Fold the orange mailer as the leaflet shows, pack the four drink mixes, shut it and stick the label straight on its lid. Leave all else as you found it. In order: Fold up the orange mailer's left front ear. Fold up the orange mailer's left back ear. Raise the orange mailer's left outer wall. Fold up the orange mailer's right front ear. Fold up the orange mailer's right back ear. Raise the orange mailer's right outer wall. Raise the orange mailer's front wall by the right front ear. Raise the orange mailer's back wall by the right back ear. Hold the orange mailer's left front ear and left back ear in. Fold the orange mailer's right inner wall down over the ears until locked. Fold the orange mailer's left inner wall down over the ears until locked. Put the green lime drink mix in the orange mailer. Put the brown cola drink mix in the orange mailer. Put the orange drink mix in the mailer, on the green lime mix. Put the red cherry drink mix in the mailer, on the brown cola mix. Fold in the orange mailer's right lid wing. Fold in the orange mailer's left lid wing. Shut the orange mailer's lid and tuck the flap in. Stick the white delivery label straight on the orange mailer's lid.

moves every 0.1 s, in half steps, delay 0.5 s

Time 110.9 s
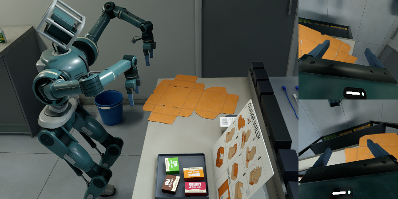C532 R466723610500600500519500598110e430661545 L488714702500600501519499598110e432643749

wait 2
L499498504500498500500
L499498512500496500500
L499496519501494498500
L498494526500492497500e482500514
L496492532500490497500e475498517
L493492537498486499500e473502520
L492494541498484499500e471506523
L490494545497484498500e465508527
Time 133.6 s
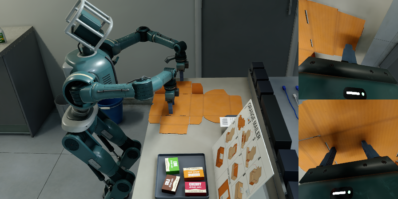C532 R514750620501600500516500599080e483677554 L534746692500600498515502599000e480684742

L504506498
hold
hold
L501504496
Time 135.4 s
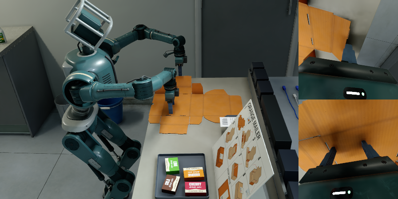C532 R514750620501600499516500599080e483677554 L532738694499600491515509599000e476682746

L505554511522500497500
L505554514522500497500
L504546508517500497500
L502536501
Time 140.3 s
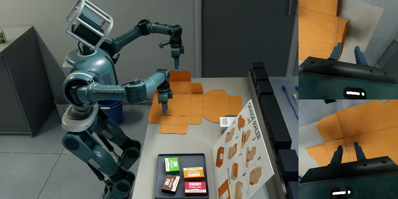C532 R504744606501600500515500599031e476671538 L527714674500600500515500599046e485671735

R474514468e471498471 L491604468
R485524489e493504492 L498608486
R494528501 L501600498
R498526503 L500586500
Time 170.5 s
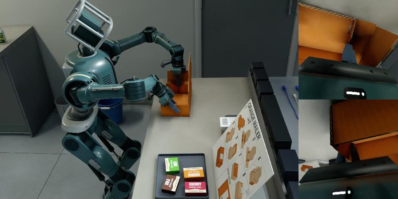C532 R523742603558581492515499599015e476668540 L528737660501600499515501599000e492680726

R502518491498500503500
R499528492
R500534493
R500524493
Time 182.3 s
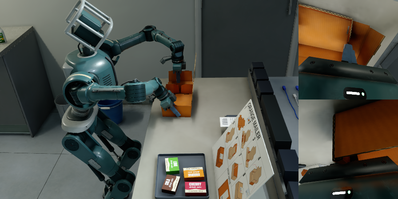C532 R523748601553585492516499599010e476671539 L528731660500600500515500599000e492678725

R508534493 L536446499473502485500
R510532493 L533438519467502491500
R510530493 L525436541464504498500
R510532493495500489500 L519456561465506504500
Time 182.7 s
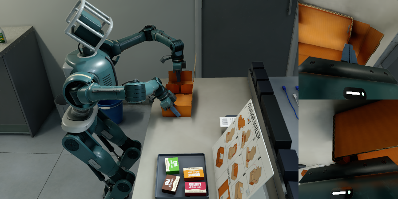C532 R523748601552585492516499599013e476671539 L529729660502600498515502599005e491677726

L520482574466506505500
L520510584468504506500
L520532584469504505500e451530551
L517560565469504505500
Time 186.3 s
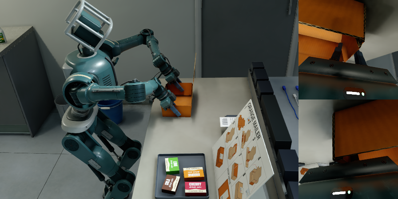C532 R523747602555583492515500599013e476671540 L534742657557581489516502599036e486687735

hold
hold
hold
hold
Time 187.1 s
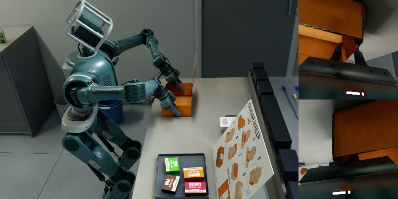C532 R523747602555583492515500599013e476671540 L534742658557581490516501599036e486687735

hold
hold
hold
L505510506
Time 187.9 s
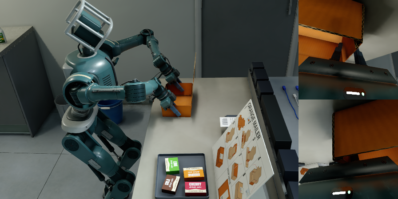C532 R523747602555583492515500599013e476671540 L534742658557582490516501599036e486687735

hold
hold
hold
hold
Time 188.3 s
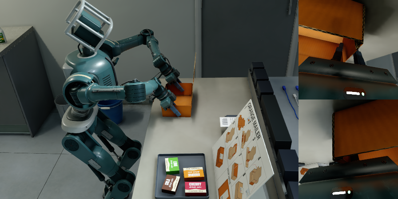C532 R523747602555583492515500599013e476671540 L534743657557581489516502599027e486687735

L508506513504496501493
hold
L508504513503498502504
hold
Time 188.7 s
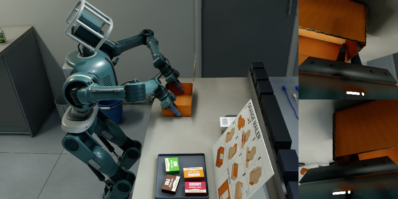C532 R524747602555583492515500599013e476671540 L534743657557581489517502599016e486687735

hold
L507504510503498500504
hold
L507502510
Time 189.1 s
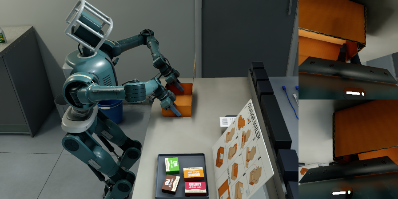C532 R524747602555583492515500599013e476671540 L534743657557581490516501599013e486687735

hold
hold
L506502509502498501507
hold
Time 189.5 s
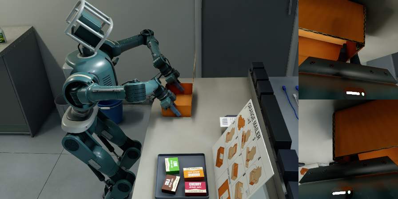C532 R524747602555583492515500599013e476671540 L534743657557582490516501599012e486687735

hold
hold
hold
hold
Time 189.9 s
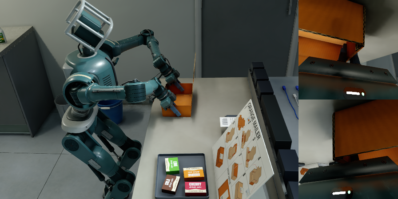C532 R524747602555583492515500599013e476671540 L534743657557582490516501599011e486687735

hold
hold
hold
hold
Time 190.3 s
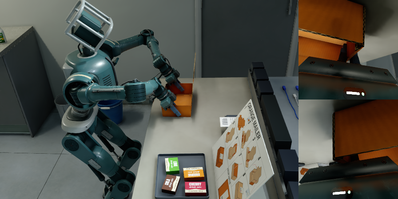C532 R524747602555583492515500599013e476671540 L534743657557582490516501599010e486687735

hold
L507508508
L506514509503498500500
L507524510
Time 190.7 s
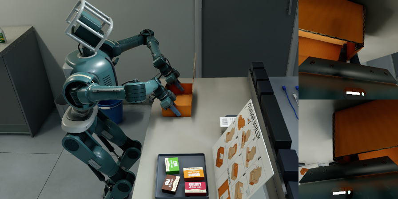C532 R524747602555583492515500599013e476671540 L534743658557582490516501599010e486687735

L507534510503498502500
L506542512
L505546514
L505552514
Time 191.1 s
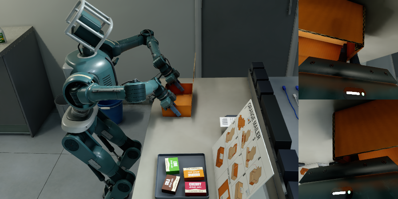C532 R524747602555583492515500599013e476671540 L534744658557582490516501599010e486687735

L507556515
hold
L509548514
hold
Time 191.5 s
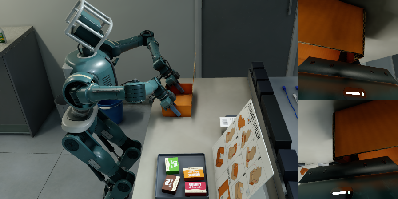C532 R524747602555583492515500599013e476671540 L534746658558581491516500599010e486689735

hold
hold
R506504502499500502500
hold
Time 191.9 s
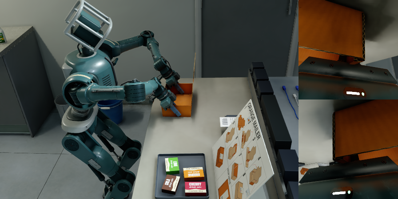C532 R524747602555583492515500599013e476671540 L533747658555583491515500599010e486689734

R509504502
hold
hold
R504504501499500502500
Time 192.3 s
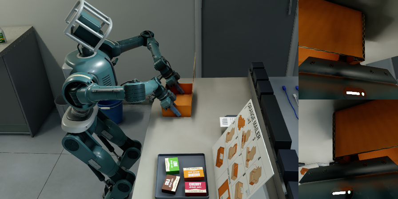C532 R524747602555583492515500599013e476671540 L533748658555583491515500599010e486689734

hold
hold
R506504502
R506504502500500500540 L511546513500498493521
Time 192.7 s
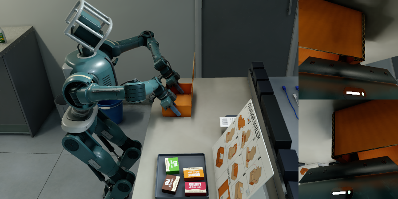C532 R524747602555583492515500599013e476671540 L533748658554583491515500599010e486689734

R506504502500500500540
R506504502500500500540 L509548512
R504504501500500500540 L508550509499498494500
R504506501 L508546509
R506510499501500496500 L508532509
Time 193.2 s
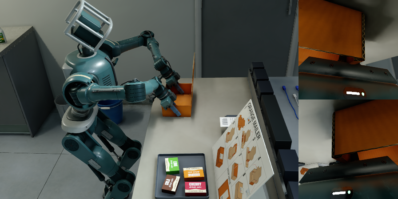C532 R524747602554584491515501599013e476671540 L533748658554583491515500599010e486689734

R504504498 L508514509
R500488497499500502500 L504490508501498496500
R494464498500500507500 L500460507500500503500
R486432505502500514500 L489428505500502510500
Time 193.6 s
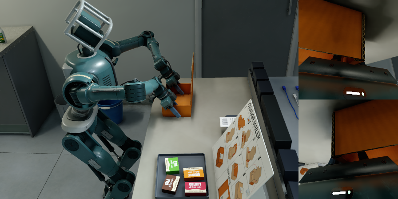C532 R524747602554584492515500599049e476671540 L533748658554584491515500599031e486689734

R479420502505500521500 L477416508501502518500e492452507
R480424493505506521500 L473422517499502522500e485452514
R485438477504514518500 L471432536493504522500e468470534
R491458451505526514500 L465448564486506522500e440492565
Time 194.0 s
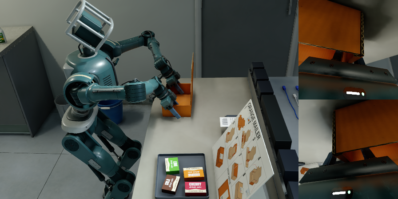C532 R524745602554584492515500599066e476670540 L533746659553585493514499599031e486689734

R495476432504534508500 L460462585482508521500
R500488423504538505500 L460466592477510521500
R500494418504538505500e468498459 L464472583480508517500
R500500416504538505500e466502458 L476482557486506512500
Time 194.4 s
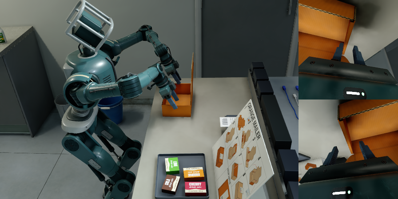C532 R520729601542590493518500598066e472662537 L529729661541591492515502599031e484680737

R499504410505538504500e467508461 L487492528492504507500
R500508408505538504500e465514460 L496498509
R498512404504538505500e466514462
R495514405504538505500 L502502501
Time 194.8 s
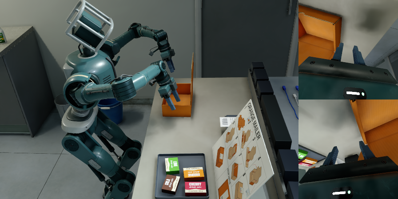C532 R519724587534593486542498591066e466660530 L520720679526594476520519596031e468681752

R495518405505538504500
R493520401505538504500 L500502500
R491522401504538505500
R489522400504538505500
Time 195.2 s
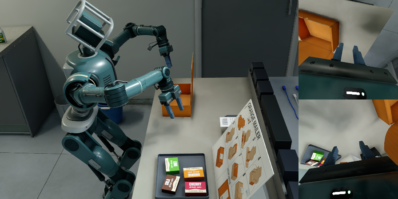C532 R519724567526595481565497576066e458662521 L518718684521593471521525595031e460682757

R485524399505538504500e462514474
R479524400505538504500
R475522402505538504500
R472520403505538504500
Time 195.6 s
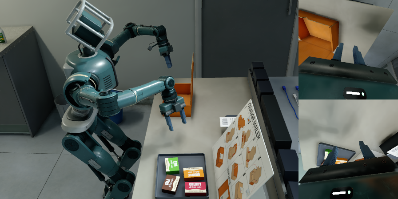C532 R518728547518596479584497554066e451666513 L518718684521593471521525595031e460682757

R469518408505536504500
R470512426503530502500
R476508448502522501500
R487504473
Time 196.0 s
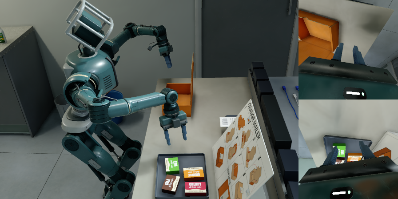C532 R515733526508597479596498529066e443670507 L518718684521593471521525595031e460682757

hold
hold
hold
hold
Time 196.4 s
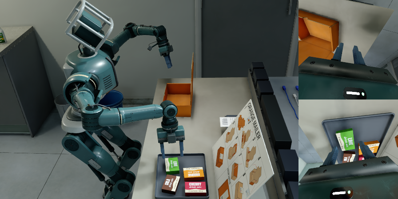C532 R509736508501598481600500505066e435674503 L518718684521593471521524595031e460682757

L499500502
R499498502 L496498502
hold
R500498500
hold
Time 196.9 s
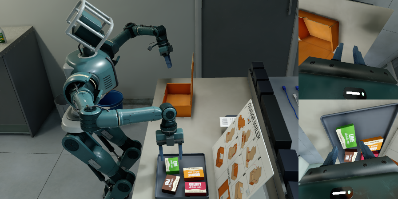C532 R508737506501598481600500502066e434675502 L518718684521593471521524595031e460682757

hold
R502512501e504492501 Le500488500
R502526501
R502536501
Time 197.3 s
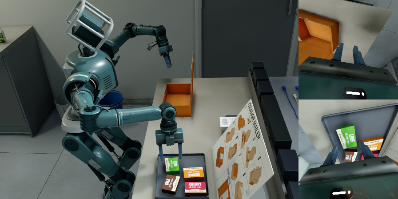C532 R508736506501598481600500502066e434675502 L517718685521593471521524595031e459682757

R500538503
R500530503 L500500500
R500520500
R500510500
hold
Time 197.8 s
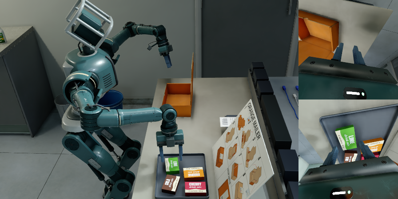C532 R508740506501598481600500502066e434674503 L517718685521593471521524595031e459680758

hold
hold
R500500500500502500497
hold
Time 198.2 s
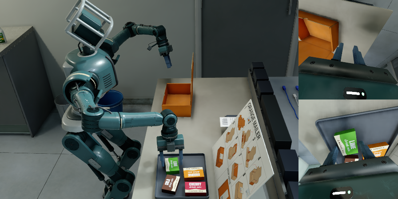C532 R508745506501598481600500502066e435676503 L517718685521593471521524595031e459681758

R500500500500500500497
hold
R500500500500500500497
hold
R500500500500500500497
